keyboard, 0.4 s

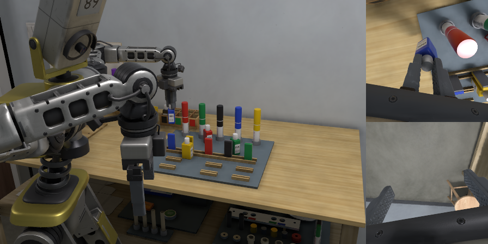R -87 397 629, 0 100 0, 6 0 100, 110. L -69 555 1523, 0 100 0, 69 0 -73, 18. Base. Camera 1524, -1 38 92, 100 4 0

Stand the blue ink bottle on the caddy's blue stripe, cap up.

L> a8 r14 w84 e11 x8
